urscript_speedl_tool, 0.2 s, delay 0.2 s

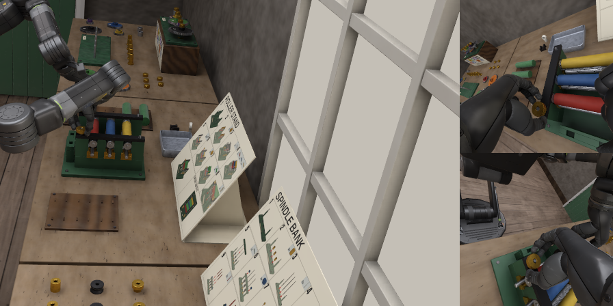R -315 778 1584, 0 100 1, -76 -1 65, 33, tips 15 23 124, 24 70 125, 6 70 125, -10 41 66, -21 39 59. L -340 778 1738, 0 100 0, -65 0 -76, 33, tips 15 -23 124, 24 -71 126, 6 -70 125, -10 -40 66, -21 -39 59. Base. Camera 918, 7 45 89, 99 -15 0

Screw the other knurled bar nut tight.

speedl(in_tool([0.000, 0.000, 0.000, 0.00, 0.00, 0.00]), a=5) # right
rq_move(180) # right
set_thumb([-0.001, 0.017, 0.000]) # right
set_index([0.000, -0.010, 0.000]) # right
set_middle([0.000, -0.012, 0.003]) # right
set_ring([0.000, 0.000, 0.000]) # right
set_little([0.000, 0.000, 0.000]) # right
speedl(in_tool([0.000, 0.000, 0.000, 0.00, 0.00, 0.00]), a=5) # left
rq_move(187) # left
set_thumb([0.000, -0.019, 0.000]) # left
set_index([0.000, 0.030, 0.000]) # left
set_middle([0.000, 0.017, 0.000]) # left
set_ring([0.000, 0.000, 0.000]) # left
set_little([0.000, 0.000, 0.000]) # left
set_base([0.000, 0.000, 0.00])
